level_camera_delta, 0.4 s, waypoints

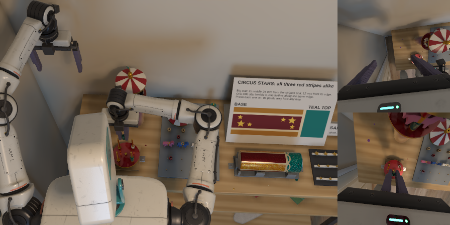R -139 1329 679, 1 100 -1, 100 -1 -6, 13. L -349 1086 819, 0 100 0, 100 0 -2, 128. Base. Camera 1483, 2 86 51, 100 -3 0

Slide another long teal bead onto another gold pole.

R476501503501500501487 L500500500 B500500500
